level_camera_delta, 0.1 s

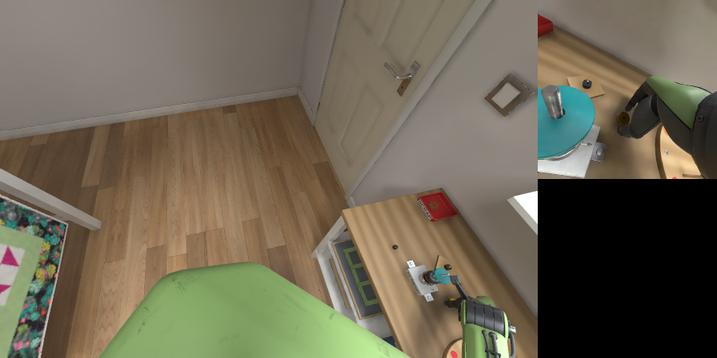R 572 765 16, -1 100 9, 100 0 5, 19, tips 15 23 125, 15 71 126, 6 44 74, -10 40 66. Base. Camera 789, 0 86 51, 100 0 0

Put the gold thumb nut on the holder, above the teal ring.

R502506500500499500501t500500500i500500500m500500500r500500500 B500500500
